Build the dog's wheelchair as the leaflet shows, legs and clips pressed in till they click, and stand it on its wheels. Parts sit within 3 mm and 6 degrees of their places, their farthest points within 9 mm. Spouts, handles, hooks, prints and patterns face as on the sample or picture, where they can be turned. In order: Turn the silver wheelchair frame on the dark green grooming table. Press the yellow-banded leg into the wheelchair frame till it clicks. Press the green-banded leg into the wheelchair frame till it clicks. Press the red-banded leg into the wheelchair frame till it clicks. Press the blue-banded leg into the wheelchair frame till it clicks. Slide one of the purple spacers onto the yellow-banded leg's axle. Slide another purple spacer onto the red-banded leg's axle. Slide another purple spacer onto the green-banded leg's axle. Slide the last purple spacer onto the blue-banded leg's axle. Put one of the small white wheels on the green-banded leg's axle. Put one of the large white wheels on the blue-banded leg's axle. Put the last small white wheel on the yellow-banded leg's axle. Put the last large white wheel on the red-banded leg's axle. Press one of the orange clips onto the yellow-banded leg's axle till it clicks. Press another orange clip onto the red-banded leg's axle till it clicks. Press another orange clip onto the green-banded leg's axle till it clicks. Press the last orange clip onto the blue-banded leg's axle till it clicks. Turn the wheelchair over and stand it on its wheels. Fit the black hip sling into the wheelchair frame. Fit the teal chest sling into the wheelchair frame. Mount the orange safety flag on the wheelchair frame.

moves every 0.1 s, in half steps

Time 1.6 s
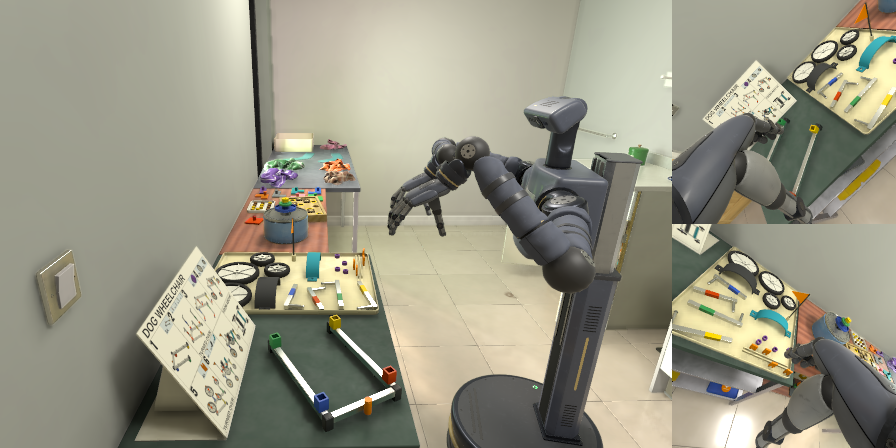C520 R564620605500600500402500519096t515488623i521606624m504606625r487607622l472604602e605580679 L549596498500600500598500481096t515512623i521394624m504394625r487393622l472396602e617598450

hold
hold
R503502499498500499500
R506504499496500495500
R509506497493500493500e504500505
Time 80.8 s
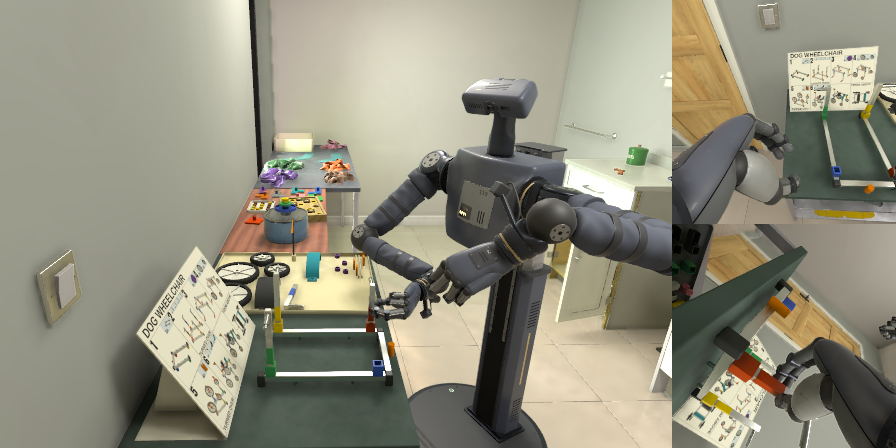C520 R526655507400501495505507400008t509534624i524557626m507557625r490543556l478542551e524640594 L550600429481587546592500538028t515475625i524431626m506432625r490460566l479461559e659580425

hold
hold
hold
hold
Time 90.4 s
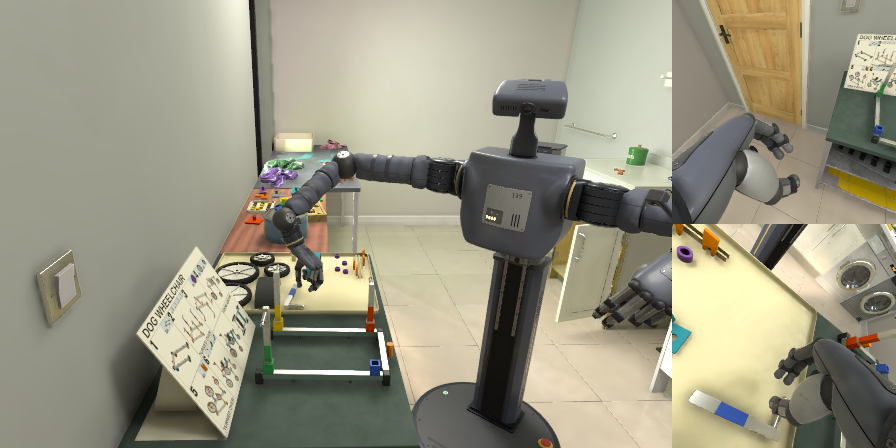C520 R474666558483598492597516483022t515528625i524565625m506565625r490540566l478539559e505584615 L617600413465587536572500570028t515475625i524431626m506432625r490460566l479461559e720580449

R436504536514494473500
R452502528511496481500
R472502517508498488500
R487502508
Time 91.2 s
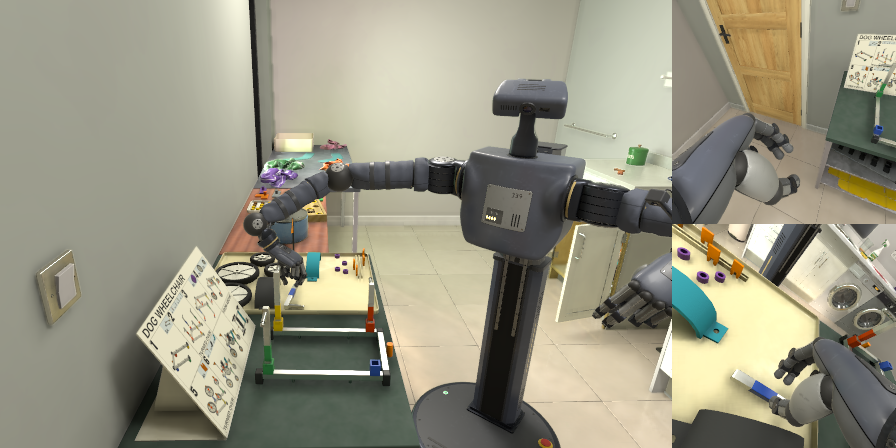C520 R464667565500600500599500487022t515528625i524565625m506565625r490540566l478539559e501589598 L617600413465587536572500570028t515475625i524431626m506432625r490460566l479461559e720580449

hold
R503510499
R504520501
R503526502
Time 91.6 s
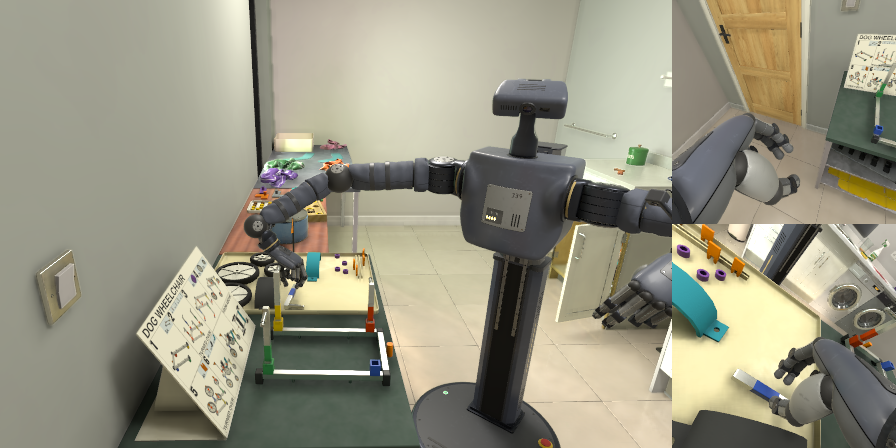C520 R465669565500600500599500487022t515528625i524565625m506565625r490540566l478539559e501590598 L617600413465587536572500570028t515475625i524431626m506432625r490460566l479461559e720580449

R503530502
R503528499
R502524501
R500518500
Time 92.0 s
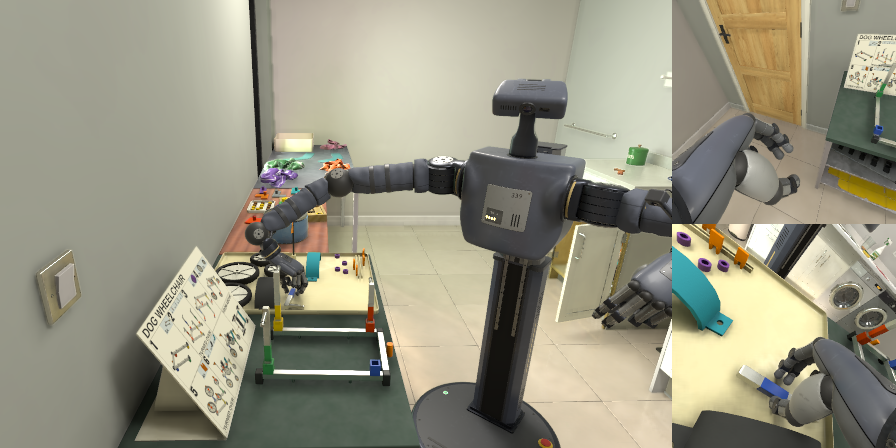C520 R465675565500600500599500487022t515528625i524565625m506565625r490540566l478539559e502593596 L617600413465587536572500570028t515475625i524431626m506432625r490460566l479461559e720580449

R500514500t500505500i500496500m500496500
Rt500506500m500495500
R500502500t500506500i500495500m500495500
Rt500507500i500495500m500495500
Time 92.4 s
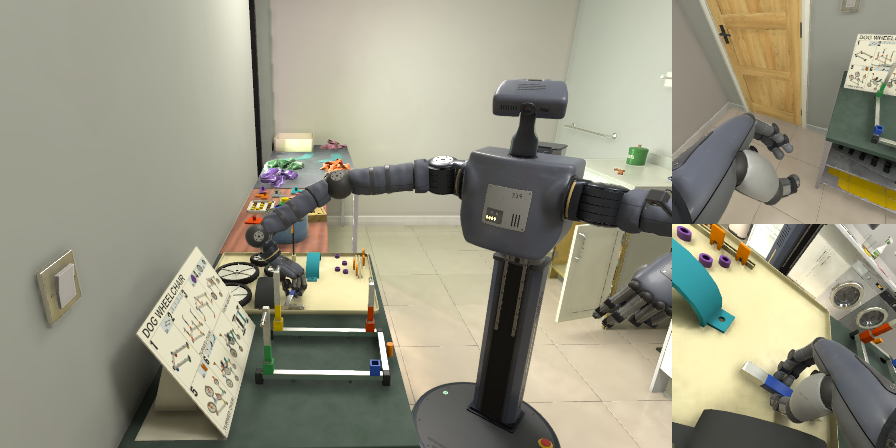C520 R465677565500600500599500487014t515532625i524561625m506561626r490540566l478539559e502595595 L617600413465587536572500570028t515475625i524431626m506432625r490460566l479461559e720580449

Rt500507499i500495500m500495500
Rt500503499i499499500m500499499
Rt501511496i499497498m500496497r500500499l501500499
Rt502518493i498493497m500493496r500500497l501500497
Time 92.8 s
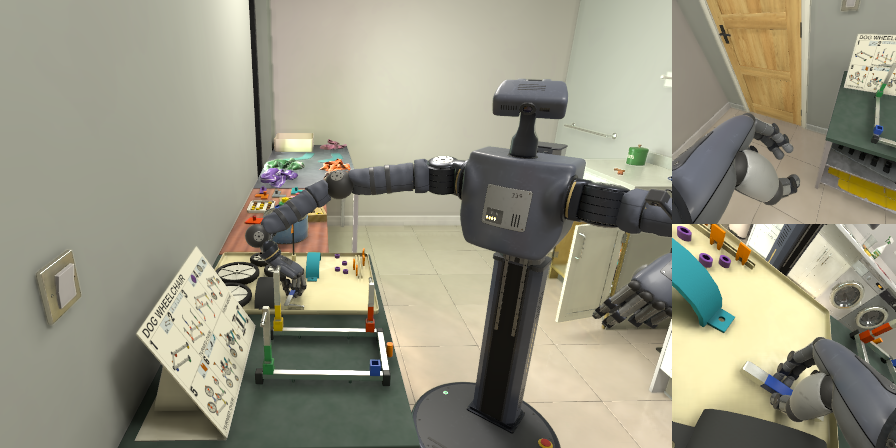C520 R465677565500600500599500487011t515534625i524560625m506559625r490540565l479539559e502595595 L617600413465587536572500570028t515475625i524431626m506432625r490460566l479461559e720580449

Rt502523492i498491497m499490496
R503496499m499490496r500500497
R503488499t502520493i499490497r500500497l501500498
R500474500i499489496m500490495l501500498
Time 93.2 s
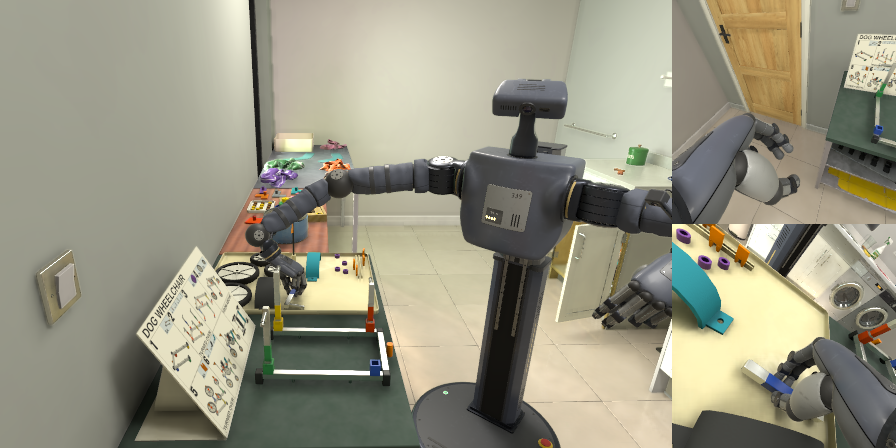C520 R465675565500600500599500487009t515535624i524560626m506559626r490540562l479539556e502594596 L617600413465587536572500570028t515475625i524431626m506432625r490460566l479461559e720580449

R499462502r500500497l500500498
R499456502i498490496r500500497l500500498
R501458498
R500470500r500501498l500501498
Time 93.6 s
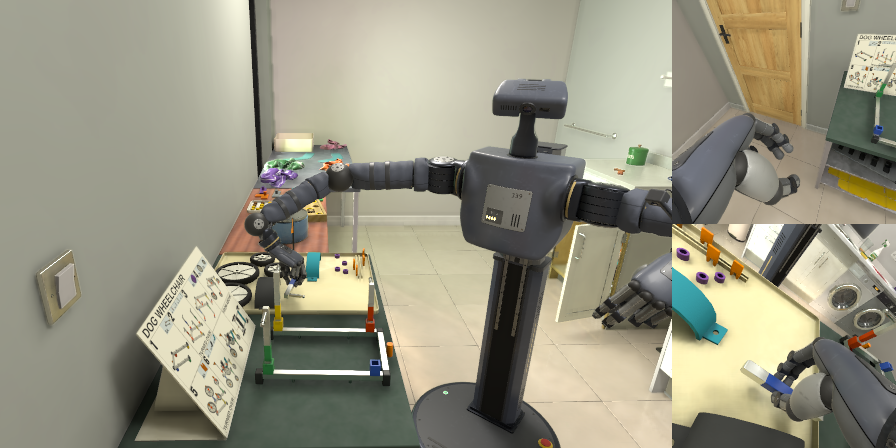C520 R465666565500600500599500487009t515535624i524560625m506559625r490540559l479540553e502590600 L617600413465587536572500570028t515475625i524431626m506432625r490460566l479461559e720580449

R500482500
R500490500
Rr500501499l500501499
hold
hold
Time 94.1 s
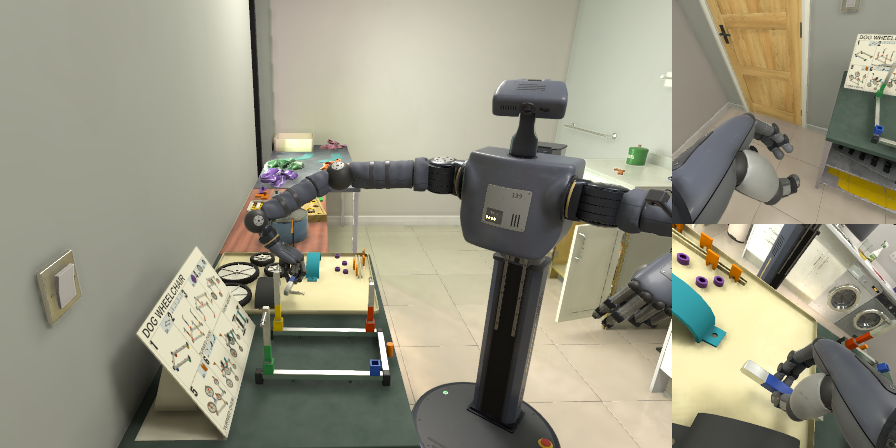C520 R465665565500600500599500487009t515535624i524560625m506559625r490541557l478541552e502588601 L617600413465587536572500570028t515475625i524431626m506432625r490460566l479461559e720580449

R508496491496500502500r499501499l500501499
R521492480490502508500
R535484466483504515500e513474559 Le500502500
R547476452476506520500
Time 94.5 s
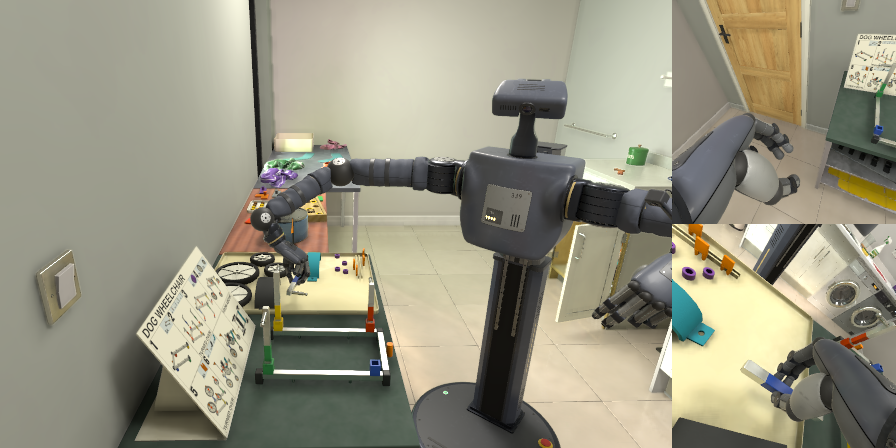C520 R469663560494600493599505486009t515535624i524560625m506559625r490542556l478542551e503585608 L617600413465587536572500570028t515475625i524431626m506432625r490460566l479461559e719580449

R554472442474506521500
R554470438471508521500
R554468435471508521500
R554468435471508521500
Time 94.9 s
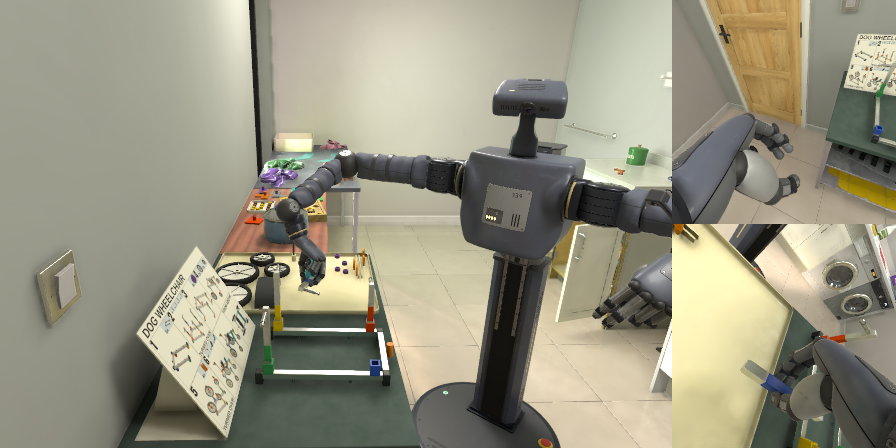C520 R480656546476593473596518478009t515535624i524560625m506559625r490542556l478542551e509583622 L617600413465587536572500570028t515475625i524431626m506432625r490460566l479461559e719580449

R553464432471510521500
R554462428473510522500
R552460424473510522500
R547458423474510524500
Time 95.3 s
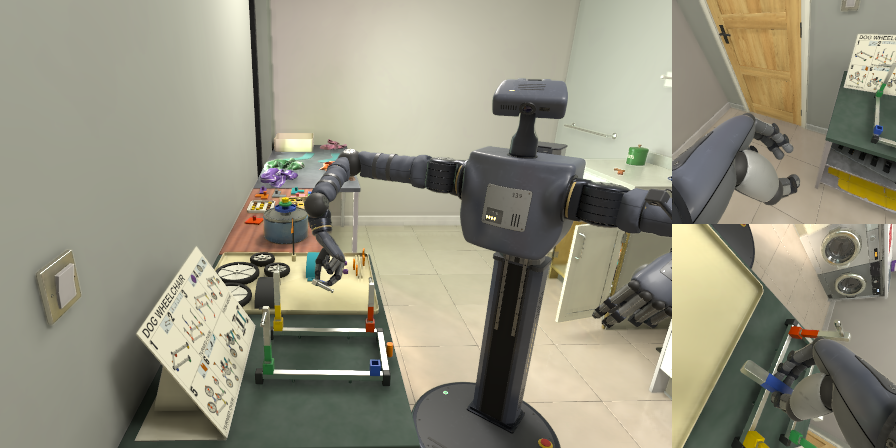C520 R491648529458580458589529466009t515535624i524560625m506559625r490542556l478542551e511583628 L617600413465587536572500570028t515475625i524431626m506432625r490460566l479461559e719580449

R544456421474510524500e495492489
R544456418474508524500e489486473
R543460416473508522500
R540466413471506521500
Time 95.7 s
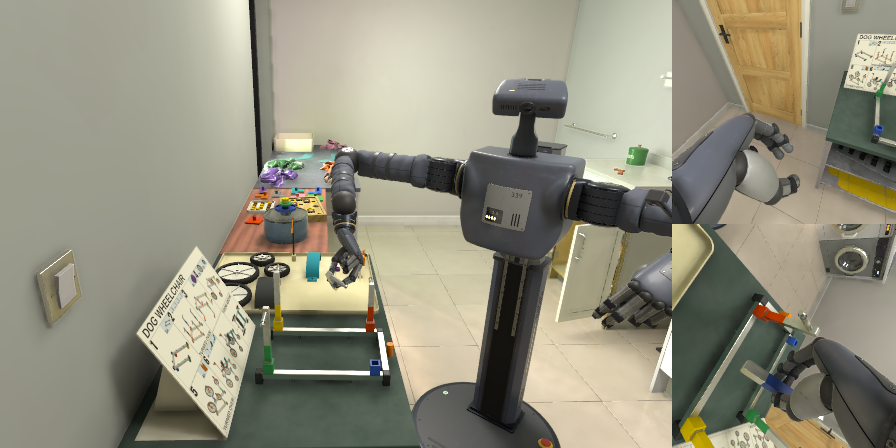C520 R500637511441561447580536453009t515535624i524560625m506559625r490542556l478542551e508581622 L617600413465587536572500570028t515475625i524431626m506432625r490460566l479461559e719580449

R538476417470504519500
R536488423469506517500e478534447 Le501500498
R534500429468510515500e484560448
R531508437470514511500e488572446
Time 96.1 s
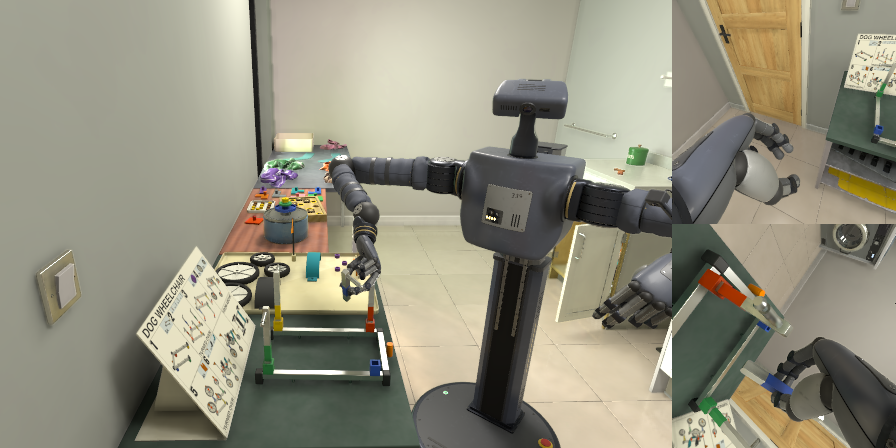C520 R508633493432540438573534441009t515535624i524560625m506559625r490542556l478542551e504588610 L617600413465587536572500570028t515475625i524431626m506432625r490460566l479461559e719580449

R529512443472518510500e493574442
R528516449472522510500
R525518452473526511500
R523518455476530510500
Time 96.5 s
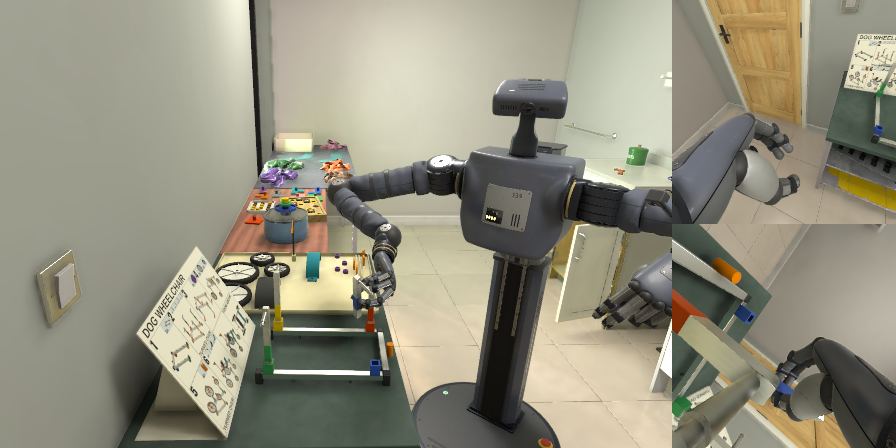C520 R515635481421522443561524424009t515535624i524560625m506559625r490542556l478542551e504605596 L617600413465587536572500570028t515475625i524431626m506432625r490460566l479461559e719580449

R523516460479532510500
R523516463480532508500
R523514463482532509500
R522514464483532510500
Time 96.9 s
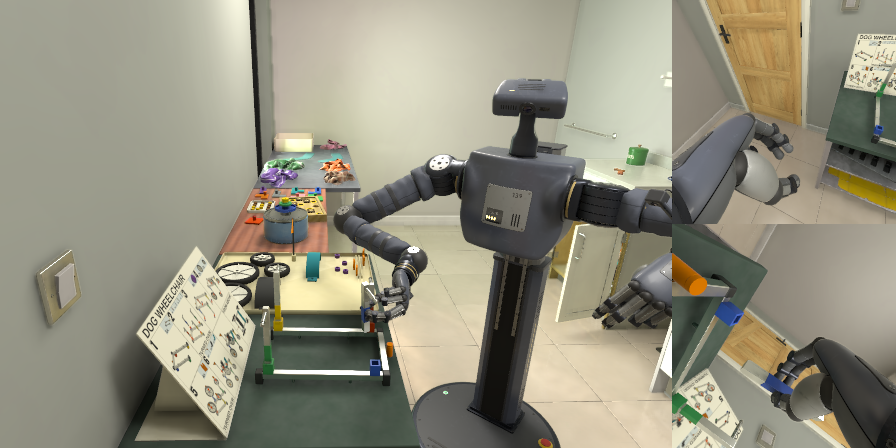C520 R519638472408509462539514409009t515535624i524560625m506559625r490542556l478542551e510622578 L617600413465587536572500570028t515475625i524431626m506432625r490460566l479461559e720580449

R522514464486532510500e546550415
R521514466488534511500
R520514467489532509500
R519516472490528508500
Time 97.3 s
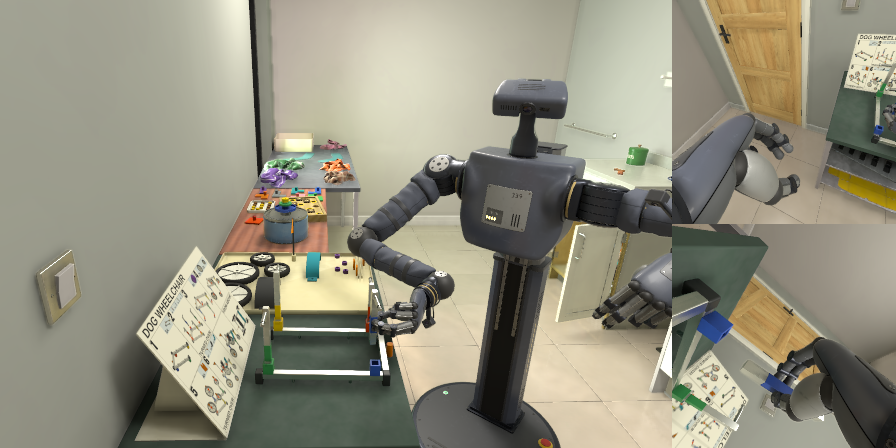C520 R524641466401499485515507401009t515535624i524560625m506559625r490542556l478542551e522632560 L617600413465587536572500570028t515475625i524431626m506432625r490460566l479461559e719580449

R514524480491520506500
R508532488495510504500
R502532497499504502500
R500528500
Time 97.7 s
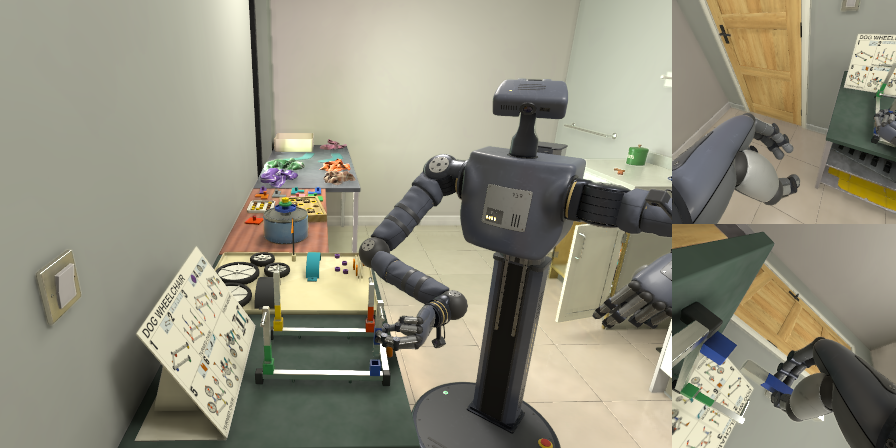C520 R526647463400496496504503400009t515535624i524560625m506559625r490542556l478542551e529637554 L617600413465587536572500570028t515475625i524431626m506432625r490460566l479461559e719580449

R500518500
hold
hold
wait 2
Rt501519493m499489495r500501500
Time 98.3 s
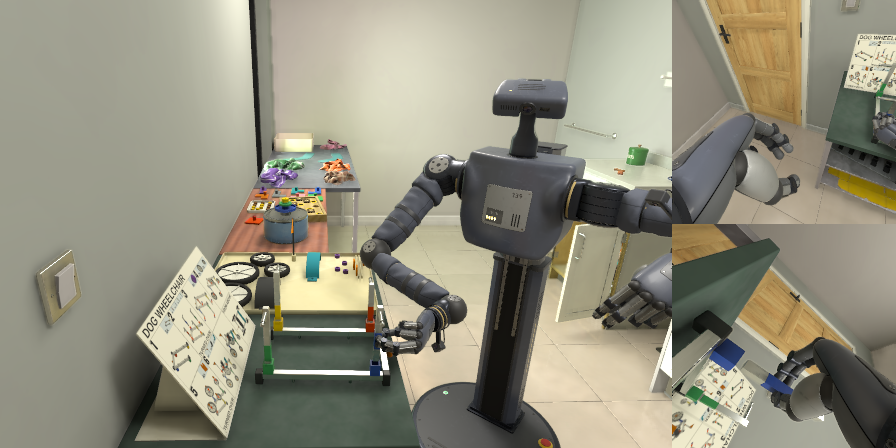C520 R526649463400496496504503400009t515535624i524560625m506559625r490542556l478542551e530638554 L617600413465587536572500570028t515475625i524431626m506432625r490460566l479461559e719580449

R499498502
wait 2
R497502501498502499500
R497504501498502496500
R499506502499502497500
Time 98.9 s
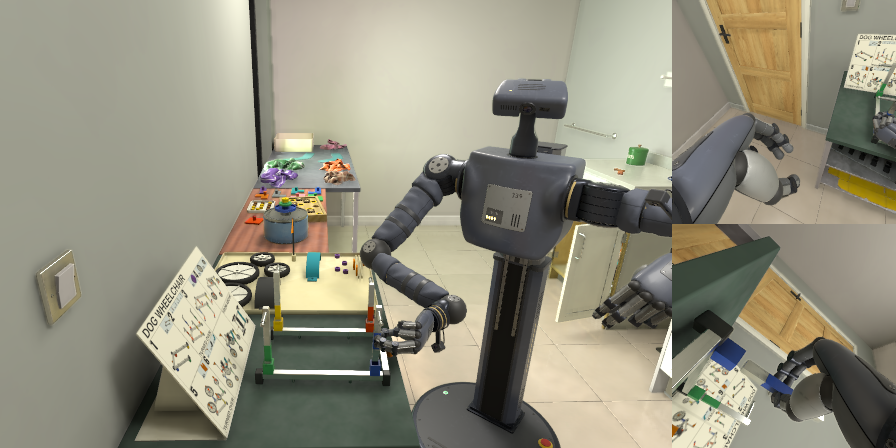C520 R525650463400497497503502400009t515535624i524559625m506559625r490543556l478542551e530638555 L617600413465587536572500570028t515475625i524431626m506432625r490460566l479461559e719580449

R499508502499502497500
R498508499499502497500
R500508500
R500508500
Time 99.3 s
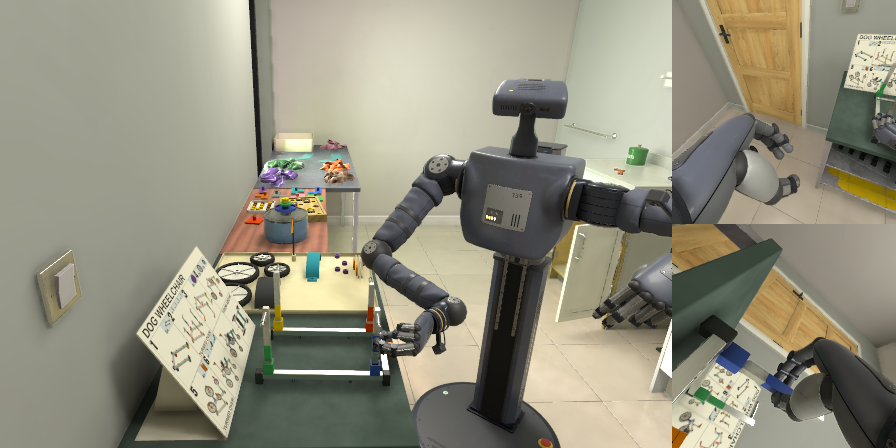C520 R525651463400499498502502400009t515535624i524559625m506559625r490543556l478542551e531638555 L617600413465587536572500570028t515475625i524431626m506432625r490460566l479461559e719580449

R500506500
hold
hold
hold
R500506500
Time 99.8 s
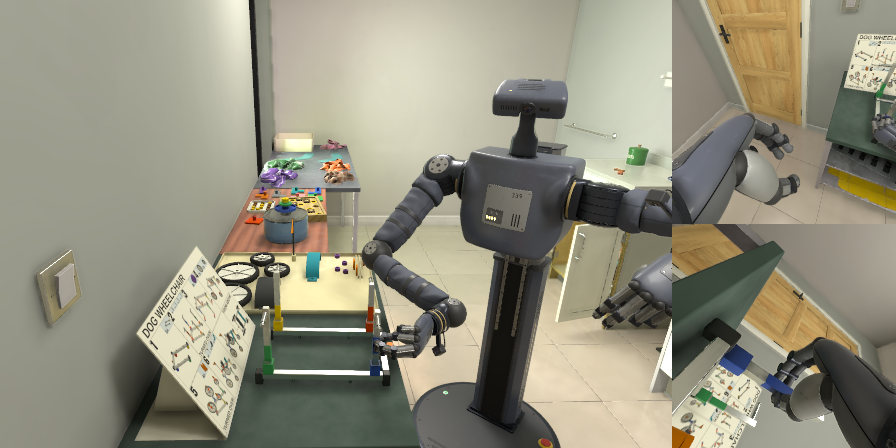C520 R525652463400499498502502400009t515535624i524559625m506559625r490543556l478542551e531639555 L617600413465587536572500570028t515475625i524431626m506432625r490460566l479461559e719580449

R502512501e499498497
R502514501
R500512500
R500508500
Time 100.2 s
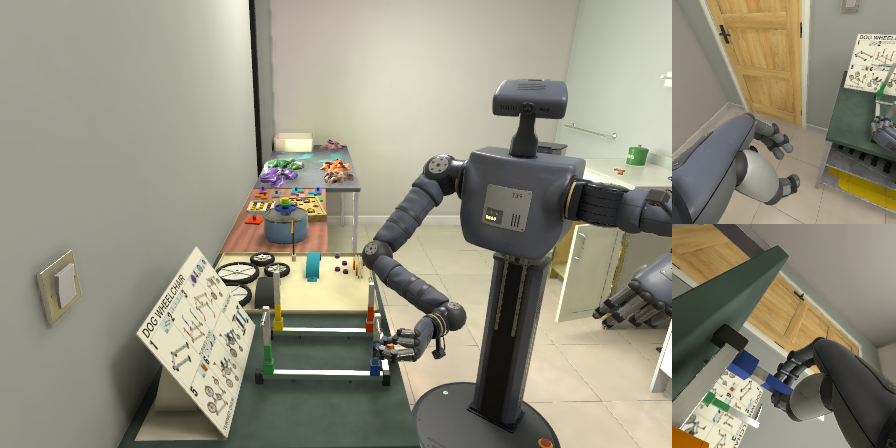C520 R525655463400499498502502400009t515535624i524559625m506559625r490543556l478542551e531639554 L617600413465587536572500570028t515475625i524431626m506432625r490460566l479461559e719580449

hold
hold
R502508501503500499500t503530486i498485494m499484492l501499501
R502516501t506543475i496478490m499478487
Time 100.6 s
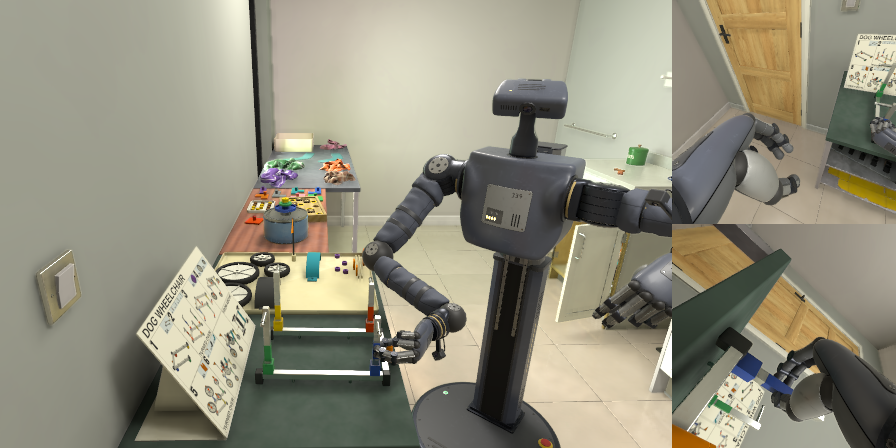C520 R525657463400499498502503400009t515536624i524559625m506559625r490543556l478542551e532639554 L617600413465587536572500570028t515475625i524431626m506432625r490460566l479461559e719580449

R500520500m499477487
R499524502t506543475
R499528502t506543474l500501500
R501540503
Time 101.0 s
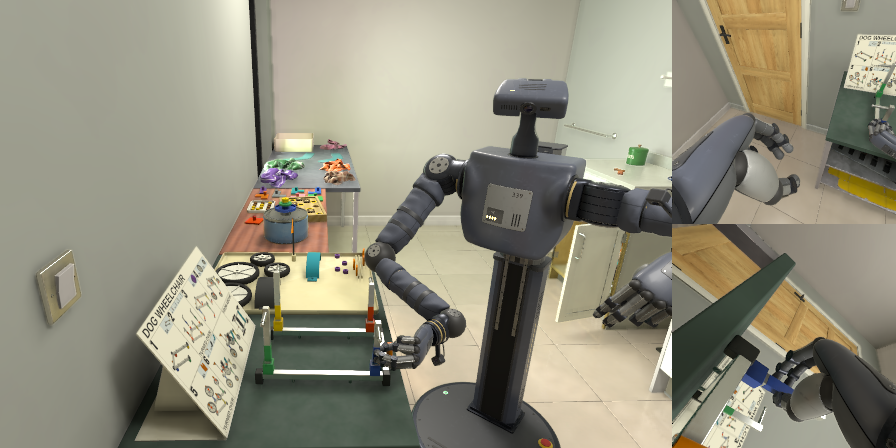C520 R525659463400498498502501400008t512536624i526558625m505559625r490543556l478542551e533640554 L618600413465587536572500570028t515475625i524431626m506432625r490460566l479461559e719580449

R499546504t509545472m500478487
R499550504
hold
R501538503
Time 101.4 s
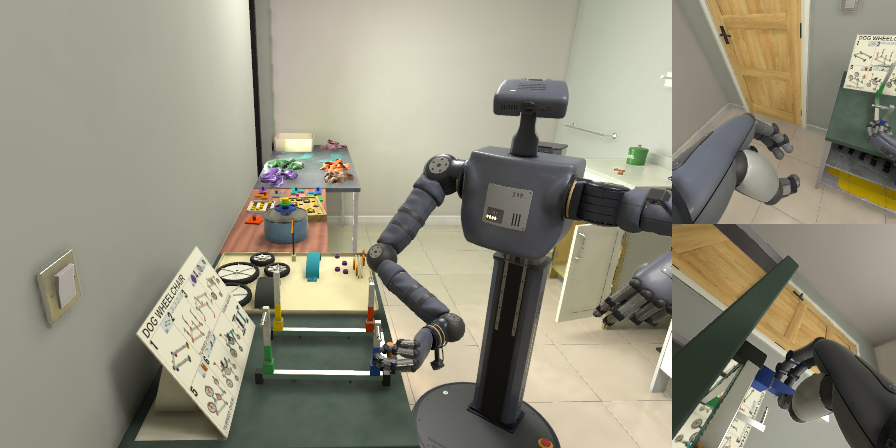C520 R525662463400497498502499400008t505536623i526558625m505559625r490543556l478542551e534641554 L618600413465587536572500570028t515475625i524431626m506432625r490460566l479461559e720580449

hold
hold
R501524503
R501510503
R501500503
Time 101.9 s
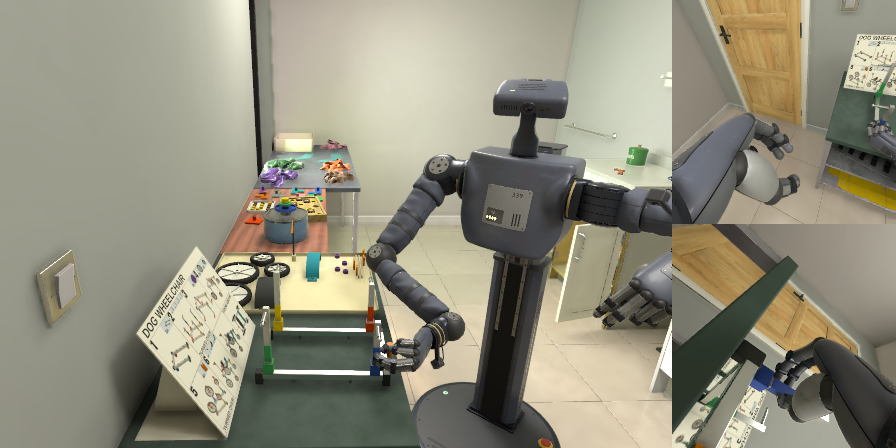C520 R525661463400498498502500400008t506536623i526558625m505559625r490543556l478542551e534641555 L617600413465587536572500570028t515475625i524431626m506432625r490460566l479461559e720580449

R501490503
R501490503
Rt512545473i492478489
hold
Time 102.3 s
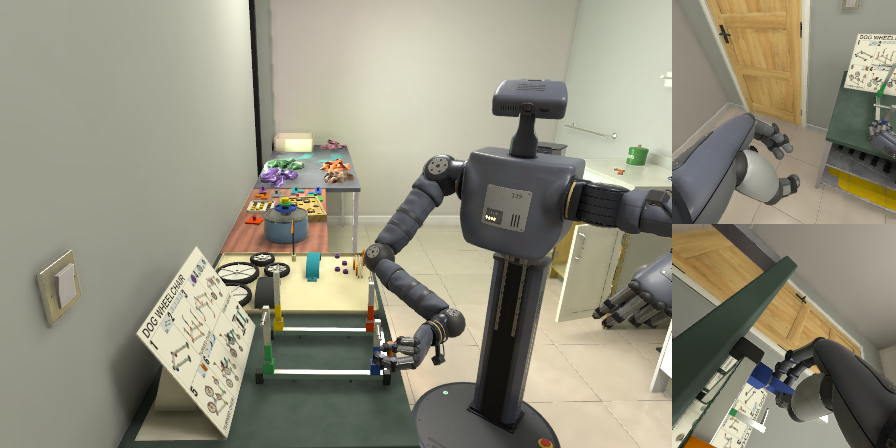C520 R525660463400499498502502400008t508536624i528559625m506559625r490543556l478542551e533641555 L617600413465587536572500570028t515475625i524431626m506432625r490460566l479461559e719580449

hold
hold
R500502500 L500472500
R500504500499500502500t508535483i492482492m499483491e498496496 L500442500
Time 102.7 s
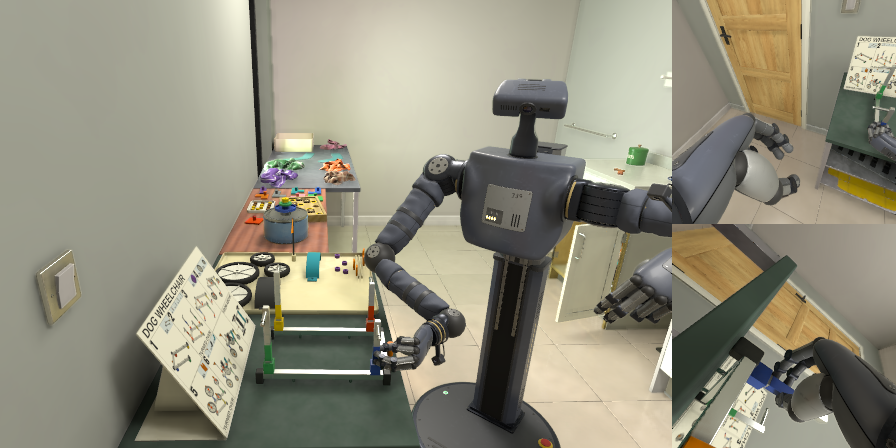C520 R525660463400499498502502400008t508536624i529559625m506559625r490543556l478542551e533641555 L617596412465587536571500570028t515475625i524431626m506432625r490460566l479461559e719580448

Rt503513496i497494498m500494497 L501432503
Rt500499500i501501500m500501500 L501438503
R501500503t501498500i502502500m500502500 L500460500
Rt500497500i501503500m500503500
